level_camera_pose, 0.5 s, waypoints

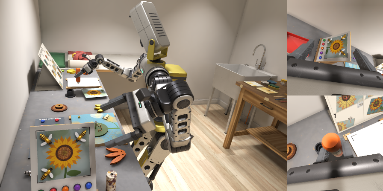R -431 530 1477, -76 64 -10, -12 1 99, 31. L -62 308 494, -86 51 -3, -27 -41 87, 110. Base. Camera 660, 5 39 92, 99 -12 0
R392633619424564490488501599031 L484577373414551497473459587110 B500500500

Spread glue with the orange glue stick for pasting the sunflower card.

R385635598428564474467500594021 L485577373
